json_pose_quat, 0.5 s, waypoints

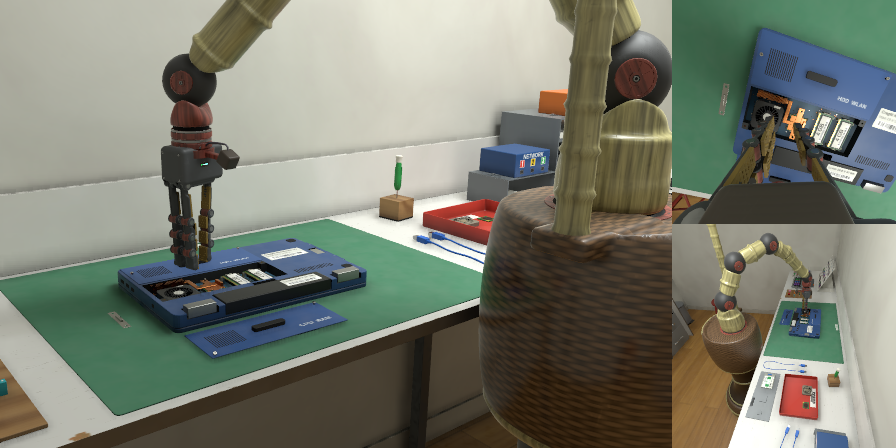R 497 445 87, 0 0 -100, 30 -95 0, 30. Base. Camera -497 965 448, 74 -61 -27, -63 -78 2
{"arm": {"position": [0.497, 0.445, 0.087], "rotation": [0.002, 0.989, 0.151, 0.000], "gripper": 0.030}, "base": [0.000, 0.000, 0.000]}

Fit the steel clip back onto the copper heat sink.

{"arm": {"position": [0.500, 0.566, 0.080], "rotation": [0.000, 0.775, 0.632, -0.002]}}
